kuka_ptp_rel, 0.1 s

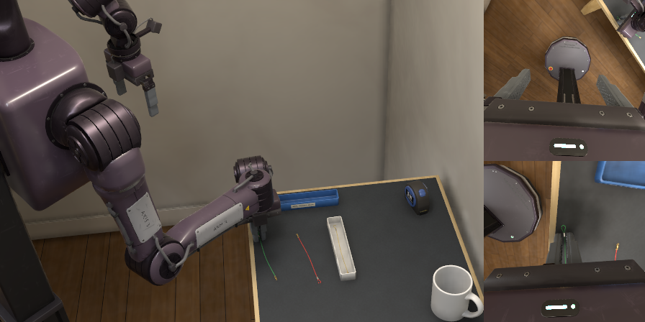R joints 0 6 -4 86 -52 -83 -6, 416 -175 812, 0 0 -100, 88 -47 0, 7. L joints 137 24 -114 135 -57 29 -160, 306 61 1172, 0 0 -100, 0 -100 0, 110. Torso joints 871. Camera -349 -1135 2134, 46 59 -66, 73 -67 -10

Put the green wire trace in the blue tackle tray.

R: GRIP(0.3)
